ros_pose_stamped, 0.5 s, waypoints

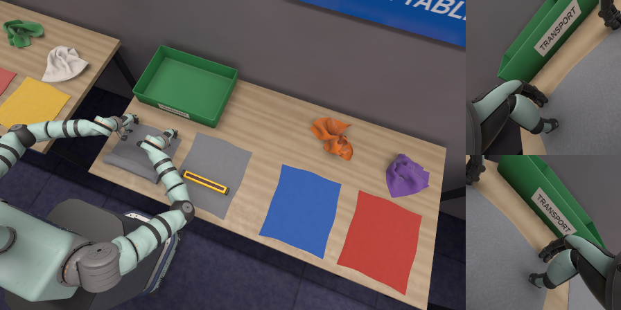R 572 -106 12, 0 0 -100, 100 -1 0, 33, tips 13 17 104, 18 62 105, 3 63 105. L 572 94 13, 1 0 -100, -100 1 -1, 34, tips 13 -16 104, 18 -63 105, 4 -63 105. Base. Camera 242 -551 1122, 32 13 -94, 37 -93 0
right_pose: {position: {x: 0.5724, y: -0.1057, z: 0.0124}, orientation: {x: 0.709, y: 0.705, z: 0.002, w: 0.001}}
right_gripper: {position: 0.0333}
right_thumb: {thumb_x: 0.0126, thumb_y: 0.0168, thumb_z: 0.1041}
right_index: {index_x: 0.0177, index_y: 0.0624, index_z: 0.1050}
right_middle: {middle_x: 0.0034, middle_y: 0.0629, middle_z: 0.1049}
left_pose: {position: {x: 0.5717, y: 0.0938, z: 0.0125}, orientation: {x: -0.703, y: 0.711, z: -0.001, w: 0.004}}
left_gripper: {position: 0.0343}
left_thumb: {thumb_x: 0.0127, thumb_y: -0.0162, thumb_z: 0.1042}
left_index: {index_x: 0.0177, index_y: -0.0629, index_z: 0.1051}
left_middle: {middle_x: 0.0036, middle_y: -0.0633, middle_z: 0.1049}
base: {forward: 0.0000, left: 0.0000, turn_left: 0.000}

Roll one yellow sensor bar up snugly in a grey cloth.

right_pose: {position: {x: 0.5698, y: -0.1058, z: 0.0103}, orientation: {x: 0.709, y: 0.705, z: 0.001, w: 0.000}}
right_gripper: {position: 0.0221}
right_thumb: {thumb_x: 0.0125, thumb_y: 0.0225, thumb_z: 0.1048}
right_index: {index_x: 0.0176, index_y: 0.0555, index_z: 0.1057}
right_middle: {middle_x: 0.0033, middle_y: 0.0567, middle_z: 0.1052}
left_pose: {position: {x: 0.5686, y: 0.0935, z: 0.0100}, orientation: {x: -0.703, y: 0.711, z: -0.001, w: 0.003}}
left_gripper: {position: 0.0249}
left_thumb: {thumb_x: 0.0127, thumb_y: -0.0214, thumb_z: 0.1045}
left_index: {index_x: 0.0176, index_y: -0.0595, index_z: 0.1051}
left_middle: {middle_x: 0.0036, middle_y: -0.0580, middle_z: 0.1049}
